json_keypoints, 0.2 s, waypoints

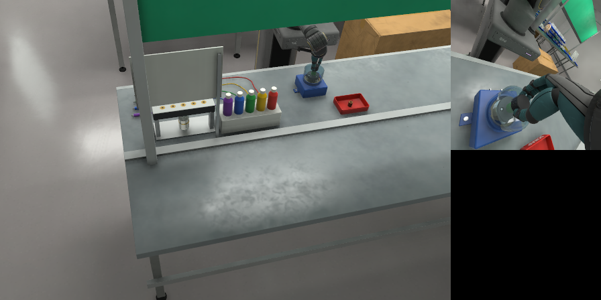R 456 -46 129, 0 0 -100, -76 65 0, 24, tips 12 20 104, 20 57 105, 5 56 105. Base. Camera 1865 -760 1249, -66 16 -74, 19 98 3
{"arm": {"points": [456.2, -46.1, 249.1, 472.6, -60.1, 129.0, 439.4, -31.5, 129.1], "thumb": [12.3, 20.0, 104.1], "index": [20.3, 56.6, 105.1], "middle": [4.8, 56.2, 105.1]}, "base": [0.0, 0.0, 0.000]}

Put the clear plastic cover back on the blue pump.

{"arm": {"points": [455.8, -45.7, 248.3, 460.5, -58.9, 128.3, 451.1, -31.9, 128.4], "thumb": [15.1, 45.6, 95.2], "index": [18.4, 43.3, 101.0], "middle": [4.2, 42.3, 99.2]}, "base": [0.0, 0.2, 0.000]}
